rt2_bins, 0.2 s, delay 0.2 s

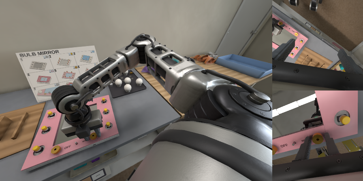R 343 -69 48, 0 0 -100, -48 -88 0, 35. L 293 200 396, 0 0 -100, 0 100 0, 110. Base. Head -48 39. Camera 98 -63 426, 52 -57 -63, -74 -68 0

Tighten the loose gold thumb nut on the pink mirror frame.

0 128 128 128 129 127 213 174 128 128 128 128 128 128 0 128 128 128 128 128
